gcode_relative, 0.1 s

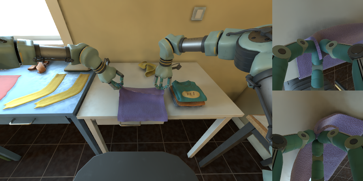R 597 -144 899, 1 0 -100, -98 17 -1, 3, tips 0 -12 145, 7 4 144, -7 4 144. L 593 92 919, 27 -45 -85, 43 -74 52, 3, tips 0 11 145, 7 -5 145, -8 -5 145. Base. Head 0 41. Camera 111 0 1305, 75 0 -66, 0 -100 0

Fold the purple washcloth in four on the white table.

T1 G91 G1 X-5.1 Y0.3 Z-3.1 A0.0 B0.0 C0.0 S0.0
T2 G91 G1 X-6.8 Y0.2 Z-3.0 A-0.9 B-0.5 C0.1 S0.0
